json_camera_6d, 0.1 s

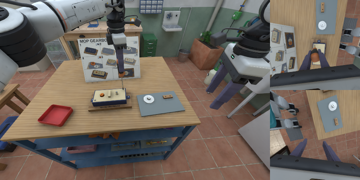R 282 25 373, 0 71 70, 31 -67 68, 71. L -72 -116 528, 0 71 70, 29 67 -68, 29. Camera 1369, 0 -71 -70
{"right": {"position": [0.282, 0.025, 0.373], "rotation": [-0.952, -0.213, 0.221, 0.307, -0.667, 0.679], "gripper": 0.071}, "left": {"position": [-0.072, -0.116, 0.528], "rotation": [0.957, -0.204, 0.205, 0.289, 0.673, -0.680], "gripper": 0.029}}

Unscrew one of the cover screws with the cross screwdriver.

{"right": {"position": [0.281, 0.025, 0.373], "rotation": [-0.952, -0.213, 0.221, 0.307, -0.666, 0.679], "gripper": 0.071}, "left": {"position": [-0.072, -0.114, 0.529], "rotation": [0.954, -0.212, 0.211, 0.299, 0.669, -0.680], "gripper": 0.000}}
